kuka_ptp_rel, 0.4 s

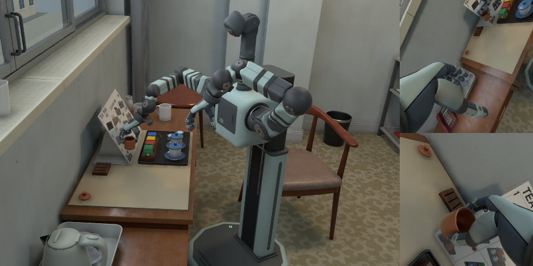R joints 110 93 59 122 51 31 -55, 413 -417 776, 0 0 -100, 96 -27 0, 49, tips 13 9 105, 20 71 106, 5 71 105, -8 36 47. L joints 157 53 74 127 67 -42 -51, 333 157 1075, -12 13 -98, -64 75 18, 70, tips 13 2 105, 17 -81 105, 3 -81 105, -11 -81 102. Torso joints 630. Base. Camera 1013 1326 1678, -45 -79 -42, -88 48 4

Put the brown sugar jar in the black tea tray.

R: PTP_REL {A1 -0.46, A2 18.96, A3 9.07, A4 3.99, A5 7.38, A6 -2.77, A7 -7.39}
R: GRIP(34.3)
L: PTP_REL {A1 -0.11, A2 -0.02, A3 -0.07, A4 -0.03, A5 -0.05, A6 0.10, A7 -0.05}
L: GRIP(70.6)
